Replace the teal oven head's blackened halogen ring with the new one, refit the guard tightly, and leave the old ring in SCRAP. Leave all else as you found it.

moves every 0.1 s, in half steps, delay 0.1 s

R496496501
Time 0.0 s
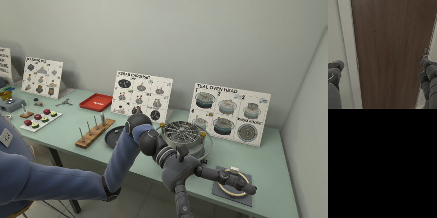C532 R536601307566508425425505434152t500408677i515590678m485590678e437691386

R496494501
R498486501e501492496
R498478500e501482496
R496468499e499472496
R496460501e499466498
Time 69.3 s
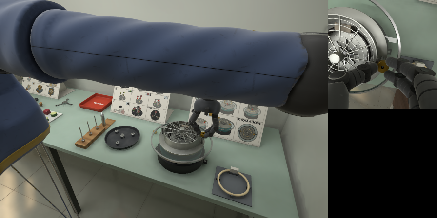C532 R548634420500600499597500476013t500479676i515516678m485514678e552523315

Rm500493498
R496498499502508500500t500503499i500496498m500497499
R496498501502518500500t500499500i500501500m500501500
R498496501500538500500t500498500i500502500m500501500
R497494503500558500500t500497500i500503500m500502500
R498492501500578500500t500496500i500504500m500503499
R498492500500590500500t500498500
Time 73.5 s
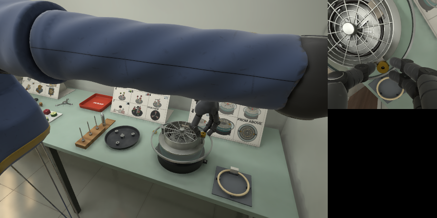C532 R548634419500600500589500546023t500476677i515522678m485523678e552524314

R498498500500490500500t500506500i500495500m500494500
R498496500500490500500t500500499i500495500m500494500
R498496500500490500500i500501500m500495500
R498498500500490498500t500504498i500499499m500498499
R496498499500486498500t500510497i500496498m500497498
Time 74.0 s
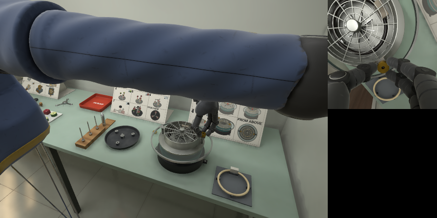C532 R548634419500600500585500553017t500478677i515518679m485517679e552524314

R497498497500472500500t500512497i500493498m500496498
R499498498500456500500t500509498i500495499
R500498498500434500500t500509497i500494498m500494498
R500498500500414500500t500510497
R500498500500404500500t500511496i500493497m500493497
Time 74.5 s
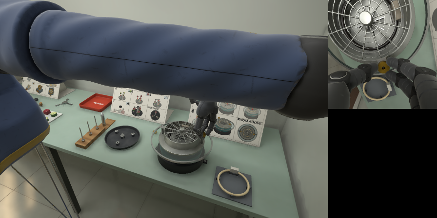C532 R548634419500600500556500583014t500480677i515517678m485517678e552524314

R500498500502402500500t500512496i500492497m500492497
R500498500502400500500
R500498500500402500500
R500498500500402498500e502494500
R500498502500402500500
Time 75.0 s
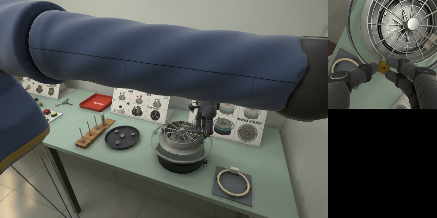C532 R548634419500600500478500598013t500480677i515517677m485517678e552524314

R498498501502402500500
R498498501502402500500
R498498501500402500500
R498498501500404500500
R498498501502404500500
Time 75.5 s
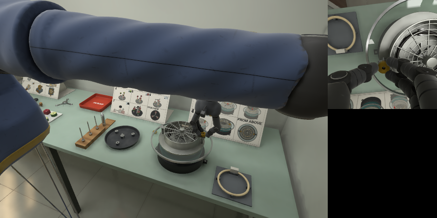C532 R549634419500600500406500535013t500481677i515517678m485517678e552524315

R496498501502402500500
R496498501500402500500
R496498501500402500500
R496498501502402500500
R494498501502404500500
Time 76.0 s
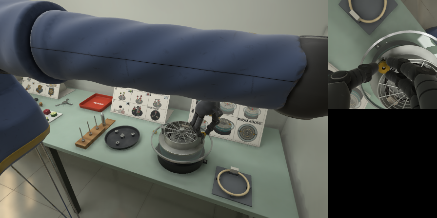C532 R549634420500600500415500448013t500481677i515517678m485517678e552524315

R494498499500404500500e502494500
R494498499500404500500
R494498499500402500500
R495498497500402500500
R497498497502402500500
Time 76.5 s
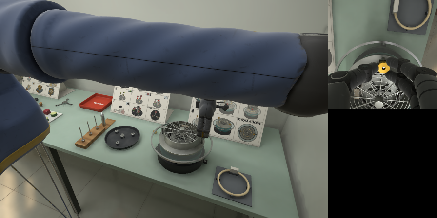C532 R548634420500600500488500401013t500481677i515517678m485517678e552524316

R497498497502404500500
R497498497500404500500
R497500497500404500500
R497500497500404500500
R497498495500406500500
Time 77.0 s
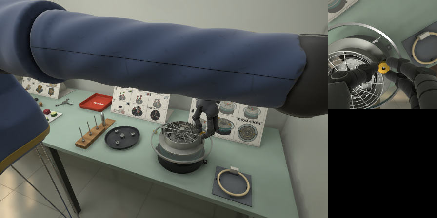C532 R548634420500600500563500423013t500481677i515517677m485517678e552524315

R499498496500420500500
R499498498500438500500
R499498498500466500500
hold
hold
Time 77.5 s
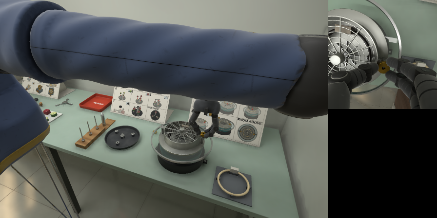C532 R548634420500600500597500476013t500481677i515517677m485517678e552524315

R496496499500500500500
hold
hold
hold
R499498498500508498500t500509497i500493498m500493498
R500498498500520498500t500504499i500497499m500497499
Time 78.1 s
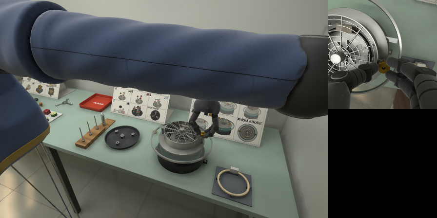C532 R548634420500600500597500475013t500481677i515517678m485517678e552524315

R500496500500540498500t500499500i500501500m500501500
R500494500500558498500t500498500i500502500m500502500
R498494500500578500500t500497500i500504500m500503500
R498492500500590500500t500497500i500505500m500504500
R498492500500596500500t500496499i500505500m500504500
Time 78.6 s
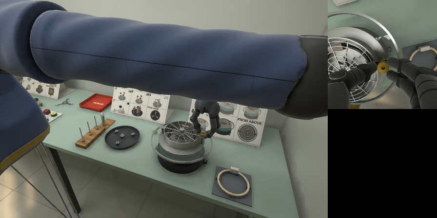C532 R548633420500600500566500425021t500477677i515520678m485521678e552524315

R498494500500596500500
R498496500500596498500t500499500
R498496500500598498500
R498496500500598500500
R498498500500598500500
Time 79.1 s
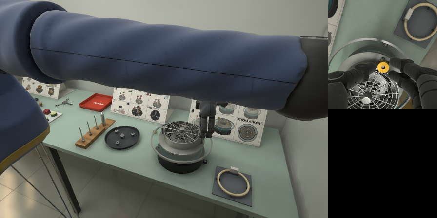C532 R548633420500600501491501400026t500474677i515524678m485524678e552524314

R498498500500596500500
R498496500500598500500
R499496498500598500500
R499498498498598500500e502494500
R497498497498598500500
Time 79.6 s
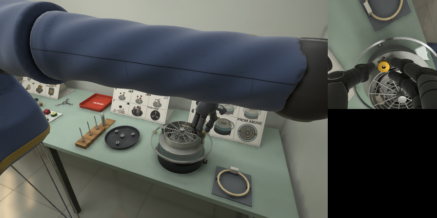C532 R549633420500600500412500453026t500475677i515524678m485524678e552524315

R498494500500598500500
R497498495500596500500
R497496495500596500500
R497496497500598500500
R497496497500598500500
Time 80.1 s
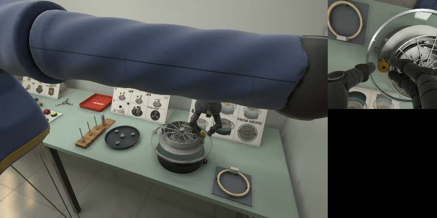C532 R549633420500600500405500532026t500475677i515524678m485524678e552524314

R497498497500596500500
R494496499500598500500
R496496499500598500500
R496496499498596500500
R495498497498596500500
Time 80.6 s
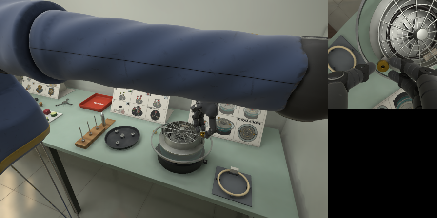C532 R549633419500600500476500597026t500475677i515524678m485524678e552525314

R494498499500596500500
R496498499500598498500
R496498499500598498500
R494500501500596500500
R494500501500594500500e502496500
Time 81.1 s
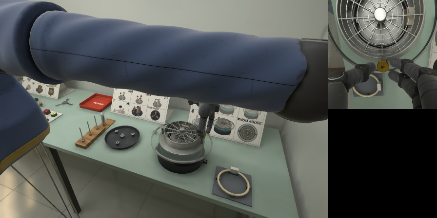C532 R548634419501600500554500584026t500475677i515524678m485524678e552525314

R496500501500580500500
R498498500500564500500
R497498497500534500500
hold
hold
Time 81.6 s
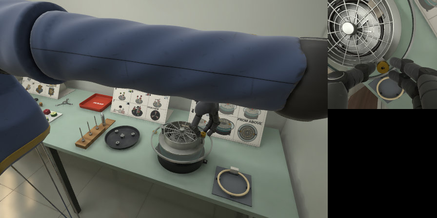C532 R548634419500600500590500544026t500475677i515524678m485524678e552525314

R496496499500496500500t500505500i500497501m500495500
R496498499500494500500t500506500i500496501
R498498500500492500500t500506500i500495501m500494500
R498496500500490500500t500501500i500494500m500494500
R498496500500490500500i500494499m500494499
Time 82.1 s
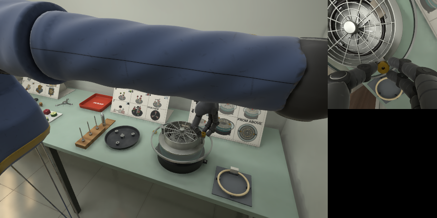C532 R548634419500600500587500549017t500479678i515519679m485518679e552525315

R498498500500490500500i500493499m500499499
R496498499500488500500t500506498i500498499m500497499
R497496497500484500500t500511496i500496498m500495498
R497498497500472500500t500511496i500495498m500494498
R499498498500458500500m500493498
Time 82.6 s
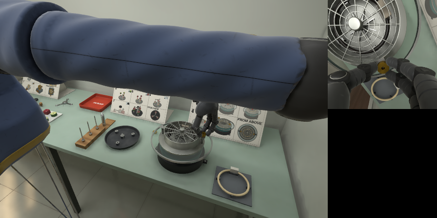C532 R548634419500600500579500562014t500480677i515517678m485517678e552525315

R499498498500434500500
R499498498502416500500i500494498
R500498498502408500500t500511496i500493497m500492497
R500498498500404500500t500512496m500491497
R500496500500406500500i500492497
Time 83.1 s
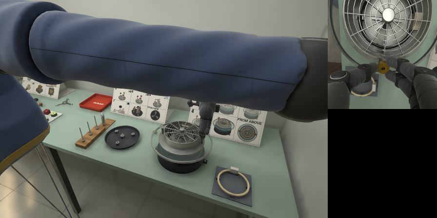C532 R548634419500600500515500599014t500480677i515516678m485517678e552525314

R500496500500406500500
R500498500500406500500
R500498500500406498500
R500496500502404500500
R500496502502404500500e501494502
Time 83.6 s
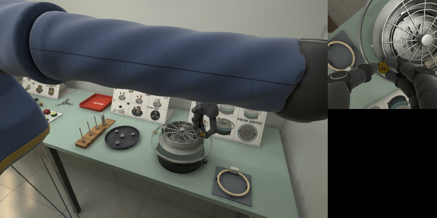C532 R549634419500600500434500575013t500480677i515516678m485517678e552525314

R500498502500406500500
R498498501500406498500
R498498501500406500500
R498498501500406500500
R498498501500404500500
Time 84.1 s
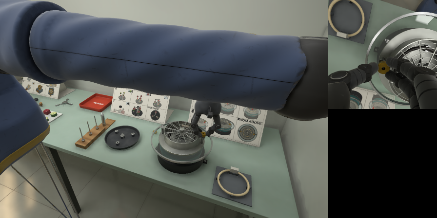C532 R549634420500600500400500497013t500481677i515516678m485517678e552525315

R496498501502404500500
R496498501502406500500
R496498501500406500500
R496498501500406500500
R496498501500404500500
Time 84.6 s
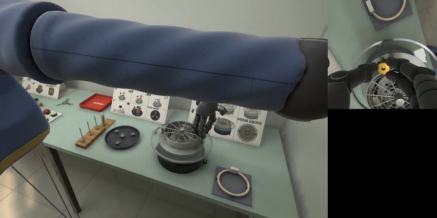C532 R549634420500600500438500421013t500481677i515516678m485517678e552525315

R494498499502404499500
R494498499502406500500e501492496
R494498499500406500500
R496498499500406500500
R494498499500406500500
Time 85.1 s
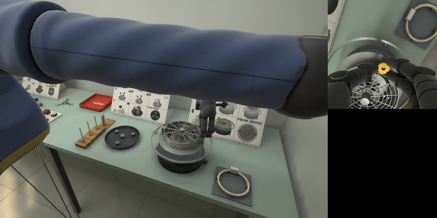C532 R548634420500600500521500402013t500481677i515516678m485517678e552524316

R497498497502406500500
R497498497502406500500
R497498497500408500500
R497498497500416500500
R496498499500432500500
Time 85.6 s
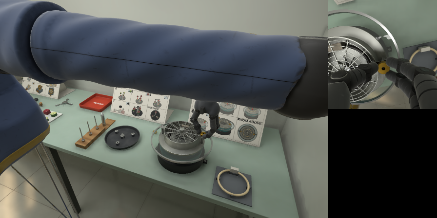C532 R548634420500600500587500451013t500480677i515516678m485517678e552525315

R496494499500452500500
R497488497502470500500
R499480498502486500500
R496476499t500510497i500494498
R496482499t500508497i500495498m500492497
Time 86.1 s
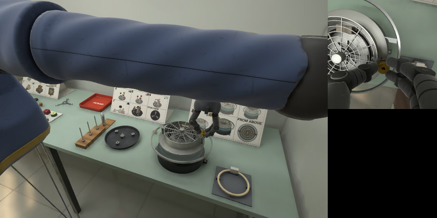C532 R548631420500600500597500475013t500480677i515516678m485517678e552524314

hold
hold
hold
R510478502500510500500
R528464505500524500500
R559472510498534500500
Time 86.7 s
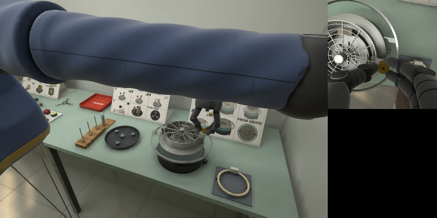C532 R551627420500600501595501467014t500480677i515516678m485517678e552523314

R588492517499538498500
R606512521500544498500t500510497m500491497e506508528
R610530522500550498500t500511496i500493498e505510532
R591558516500554498500t500512496m500490496
R565586511500556498500
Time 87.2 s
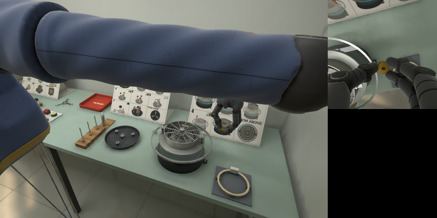C532 R575631425499600500576501435013t500480677i515516678m485517678e553525320

R534606504499554496500m500489496
R512616501499550496500i500492497
R499610498501544496500
R497598497503538497500
R497582495503530497500
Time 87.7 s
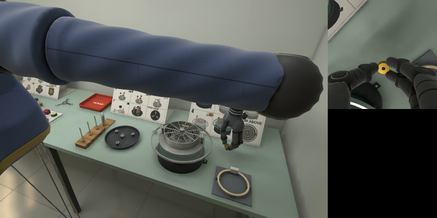C532 R582660426499600499539499408013t500481677i515516678m485517678e553534329

R497568497500524498500
R497550497500520498500
R496532501500514498500
R496516499e500506510
R496502499t500508497i500495498m500492497
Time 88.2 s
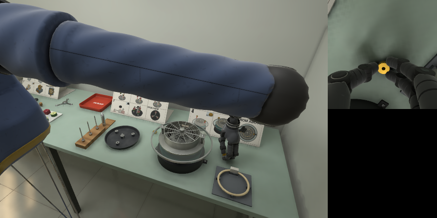C532 R582675426500600499522499402013t500481677i515516678m485517678e553541332

Rm500491497
hold
Rt500506498i500496499m500494498
R498496500t500502499i500499499m500498499
R498494500t500499500i500501500m500501500
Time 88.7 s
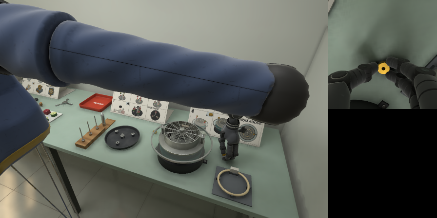C532 R582675426500600499522499402014t500480677i515517678m485518678e553540333

Rt500498500i500502500m500502500
R496490499t500497500i500503500m500503500
R496470499500504500500t500496500i500504500m500504500
R496446499500508500500t500495500i500506500m500505500
R496418499500512500500t500497500
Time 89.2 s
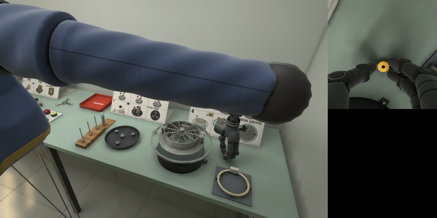C532 R582670426500600499519499402024t500475677i515522678m485523679e553538331

R496396499500516500500
R499380498500518500500
R496374499500520500500
R485374501500520500500
R475382500498520501500
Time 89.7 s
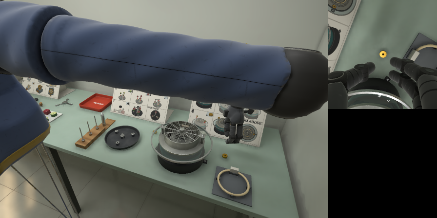C532 R581639426501600501502501400028t500474677i515525678m485525679e553529323

R461416501498518501500
R450450502500516502500e502486500
R447470500498514501500e500484498
R444470501500512502500e502480500
R419480503500514502500e500486498
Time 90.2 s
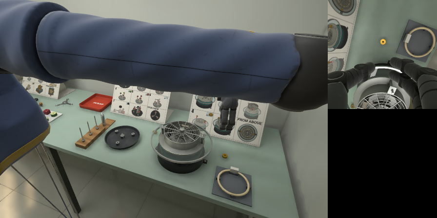C532 R569625426501600500488501401028t500474677i515525678m485525679e553523320

R392490505500518500500e501498504
R376498503498518500500e502500509
R371500504500518502500
R377502506500518502500
R388506504500516502500
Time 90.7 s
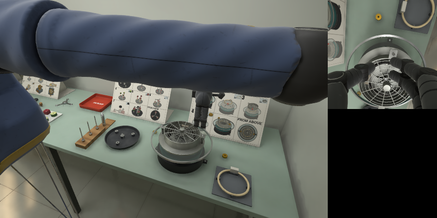C532 R542625428501600501473501404028t500474677i515525678m485525679e553522322

R411520503500514502500
R436538503500510502500
R463542501
R484538498
R494520499
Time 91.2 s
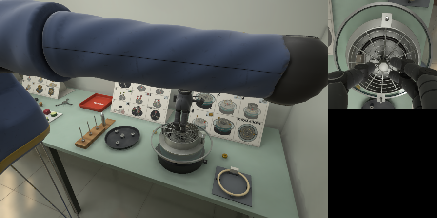C532 R525634429501600500465500406028t500474677i515525678m485525679e554527329

hold
R496498499
R496498499
Rt500504500i500497500m500496500
R496498499500500502500t500506500i500495500m500494500
Rt500506500i500495500
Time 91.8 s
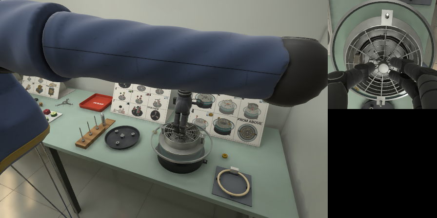C532 R525635429500600500465500406025t500475677i515523678m485523678e554527329

R498498500t500506500i500495500m500494500
Rt500506500i500495500m500494500
Rt500501500i500495500m500494500
Rt500500499i500498500m500498499
Rt500508497i500496498m500495498
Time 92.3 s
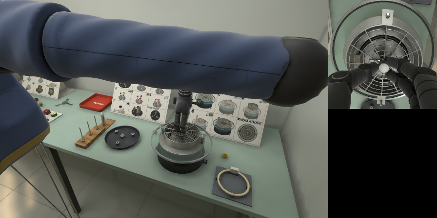C532 R525635429500600500465500406014t500480677i515517679m485516679e554527329

Rt500515494i500492496m500491496
Rt500521492i500487495m500486495
Rt500519492m500486494
hold
Ri500487495
R496496499
R496492499
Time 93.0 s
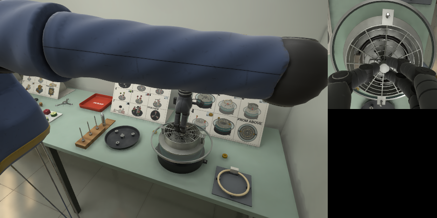C532 R525635429500600500465500406010t500483677i515516678m485516678e554527329

R496476499
R497456497
R497452497
R496458499e501482496
R498464500e502474500
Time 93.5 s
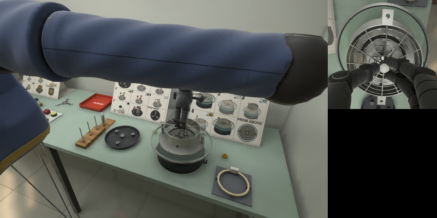C532 R524627429500600500465500406010t500483676i515516678m485516678e554524328

R498464500e501474496
R498464500e501472494
R498464500e501470496
R509468498
R524470495
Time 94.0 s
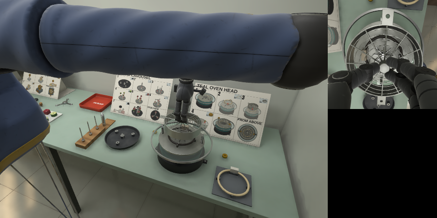C532 R526618429500600500465500406010t500483676i515516678m485516678e554517327

R534472494
R538470497500502500500
R547474495
R576488491
R606502488
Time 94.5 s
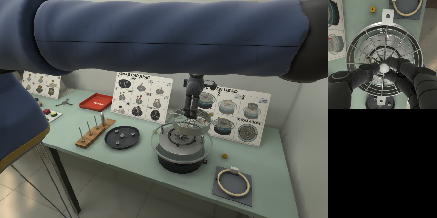C532 R540613428499600500464500407010t500483676i515516678m485516678e554513322

R619510485
R621508486
R620508488
R618508487
R620506488
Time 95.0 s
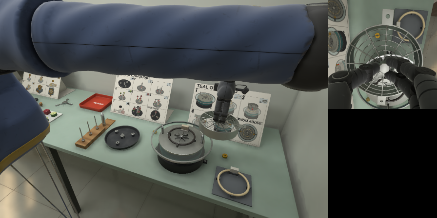C532 R573616424498600500464499407010t500483676i515516678m485516678e553515319

R618506487
R620508488
R620510488
R616518487
R610534487
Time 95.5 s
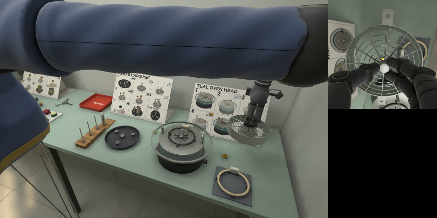C532 R602620420498600500464499407010t500483676i515516678m485516678e554515324

R595558490
R574582491
R545602494501500496500
R519610496e503508556
R503606497e502502554
